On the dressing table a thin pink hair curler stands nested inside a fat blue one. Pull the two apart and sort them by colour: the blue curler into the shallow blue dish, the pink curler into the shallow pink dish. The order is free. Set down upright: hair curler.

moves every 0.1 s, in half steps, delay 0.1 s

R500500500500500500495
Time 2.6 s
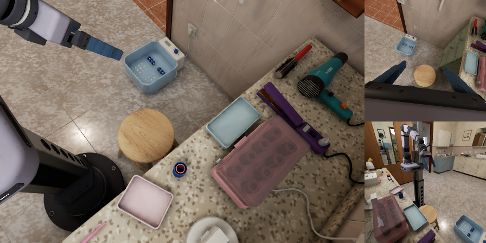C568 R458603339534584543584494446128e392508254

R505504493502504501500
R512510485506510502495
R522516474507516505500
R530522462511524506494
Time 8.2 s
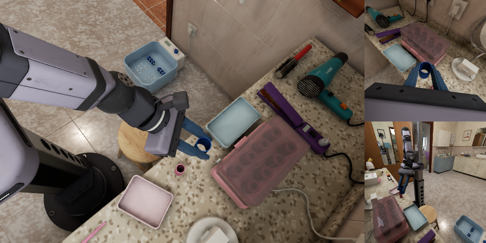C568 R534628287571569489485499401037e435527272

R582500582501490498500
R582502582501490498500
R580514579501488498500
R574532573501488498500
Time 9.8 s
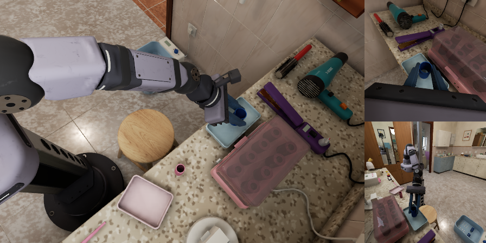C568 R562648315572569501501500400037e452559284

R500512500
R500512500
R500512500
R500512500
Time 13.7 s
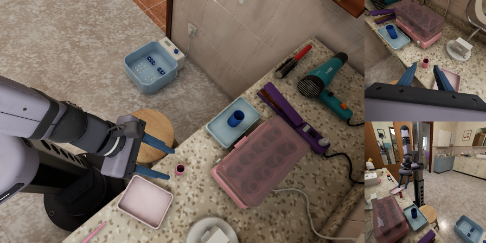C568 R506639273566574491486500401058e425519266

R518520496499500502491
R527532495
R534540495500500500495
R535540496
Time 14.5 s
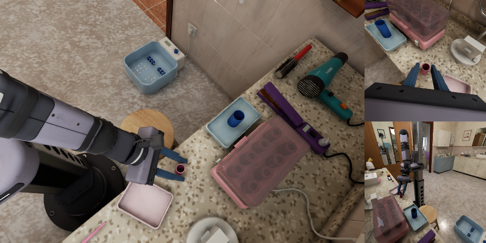C568 R518652272566575491486500401040e439530268

R502502501
hold
R500500500500500500481
hold
hold
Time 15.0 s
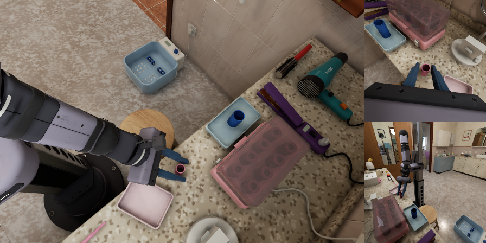C568 R518652272566575491486500401025e440530268

hold
hold
R500500500500500500494
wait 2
R499484502
R500466500
R496454494500508500500
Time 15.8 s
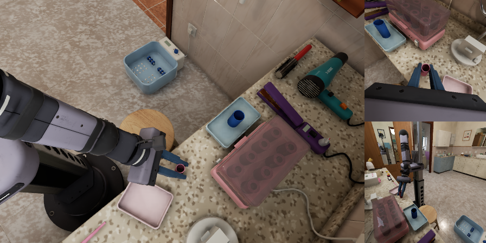C568 R518650272566574491486500401025e437528267

R488452485500516500500
R471464473499524502500
R458478458499530502500
R452490449498534499500
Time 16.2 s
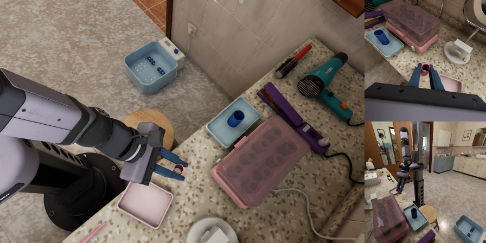C568 R514641267564575482473500404025e430522266

R449498446498534499500
R448504448500534500500
R450506450500534500500
R453512454497532501500
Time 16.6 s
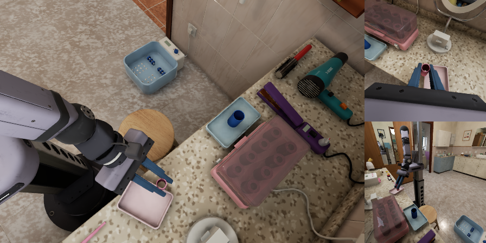C568 R503641256558575467450501413025e427520266

R459518460497528501500
R474520472500518500500
R484520484500510500500
R492514493
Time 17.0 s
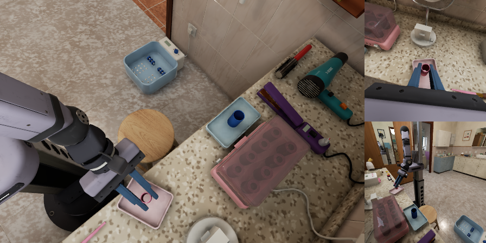C568 R495644249551575457436500423025e430522267

hold
hold
hold
R502502501
R502508501
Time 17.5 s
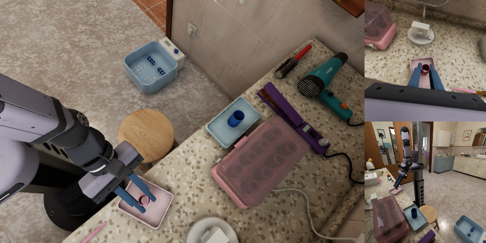C568 R494645248551575457435500424025e430523268

R500512500
R498512499
R500510500
R500512500
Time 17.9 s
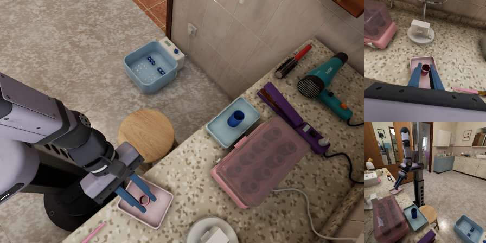C568 R495648248551575457435500424025e432524268

R500512500
R500512500
R500510500
R500510500
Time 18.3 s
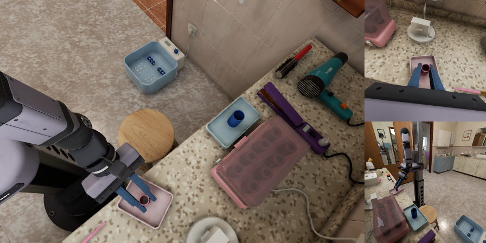C568 R495650248551575457435500424025e434526269

R500512500
R500512500
R500500500
hold
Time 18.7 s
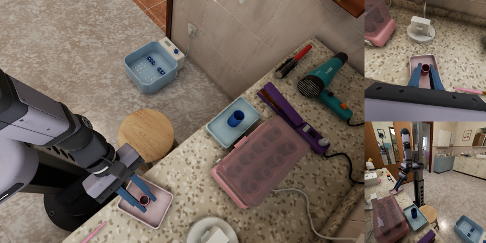C568 R495651248551574456435500424025e435526270

hold
hold
hold
hold
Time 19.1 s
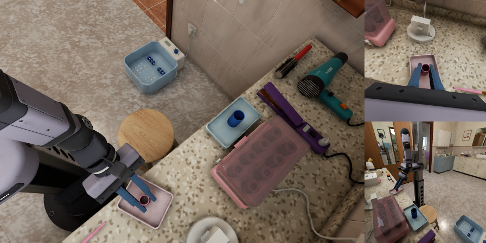C568 R495651248551575457435500424025e435526269

R500500500500500500521
hold
hold
hold
R497494503500500500508
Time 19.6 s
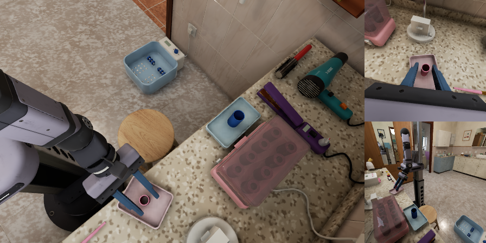C568 R495651248551575457435500424046e435526269

R488482511
R478464520500500500509
R467444527
R467430527500500500509
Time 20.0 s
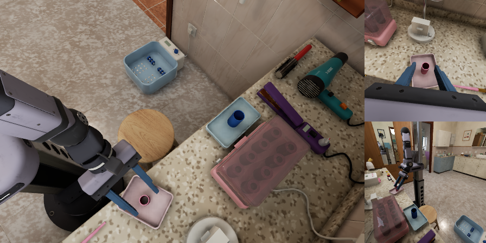C568 R491646251551575457435500424063e426521269

R479424518
R490430509500500500508
R497448503
R500470500
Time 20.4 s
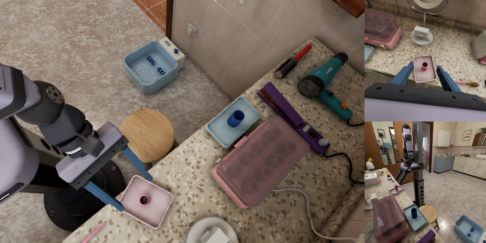C568 R487630255551574457435500424080e413513264

R502486501
hold
hold
hold
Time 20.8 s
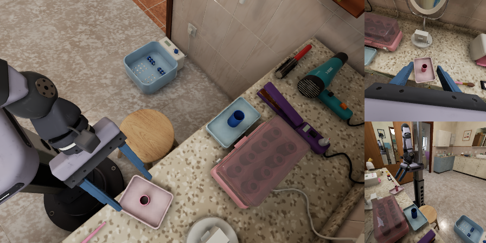C568 R487627255551574457435500424080e412513264

hold
hold
hold
hold
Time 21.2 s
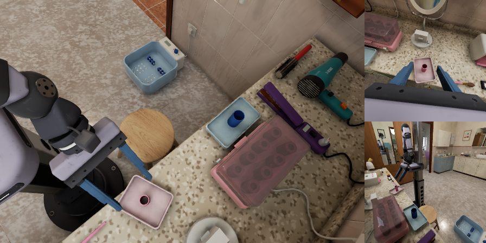C568 R487627255551574457435500424080e412513264

hold
hold
hold
hold
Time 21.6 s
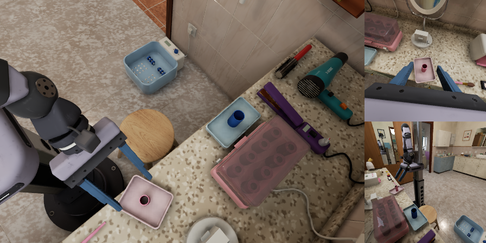C568 R487627255551574457435500424080e412513264

done
